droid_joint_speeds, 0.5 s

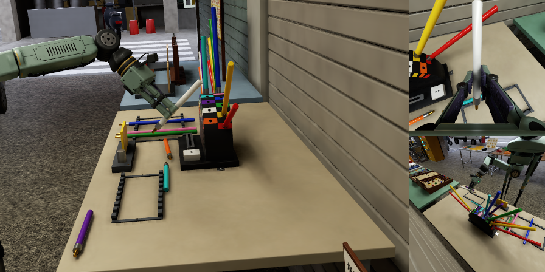R joints 82 109 -79 106 -104 66 55, 806 -262 1031, 66 -26 -70, -37 -93 0, 15. Torso joints 619. Base. Camera 799 -1546 1351, 7 95 -30, 99 -9 -4

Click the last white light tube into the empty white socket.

[0.00, 0.00, 0.00, 0.00, 0.00, 0.00, 0.00, 1.00, 0.000, -0.020, 0.024, 0.002]
